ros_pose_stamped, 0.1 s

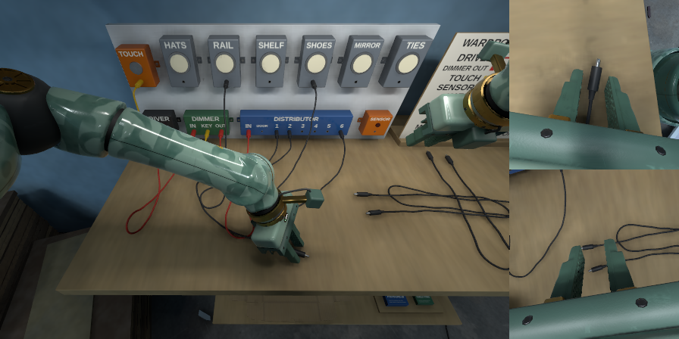R 502 -314 204, 52 1 -85, 0 -100 -1, 24. L 375 -85 16, -16 -46 -87, -94 35 -2, 26. Base. Head 0 45. Camera 158 0 469, 71 0 -71, 0 -100 0
right_pose: {position: {x: 0.5024, y: -0.3139, z: 0.2039}, orientation: {x: -0.962, y: 0.004, z: -0.272, w: 0.006}}
right_gripper: {position: 0.0242}
left_pose: {position: {x: 0.3755, y: -0.0854, z: 0.0156}, orientation: {x: 0.550, y: -0.797, z: 0.149, w: 0.202}}
left_gripper: {position: 0.0263}
base: {forward: 0.0000, left: 0.0000, turn_left: 0.000}
head: {pan: 0.002, tilt: 0.786}

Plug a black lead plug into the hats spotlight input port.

right_pose: {position: {x: 0.5023, y: -0.3137, z: 0.2040}, orientation: {x: -0.962, y: 0.004, z: -0.273, w: 0.006}}
left_pose: {position: {x: 0.3747, y: -0.0864, z: 0.0134}, orientation: {x: 0.549, y: -0.797, z: 0.150, w: 0.202}}
base: {forward: 0.0001, left: 0.0000, turn_left: 0.000}
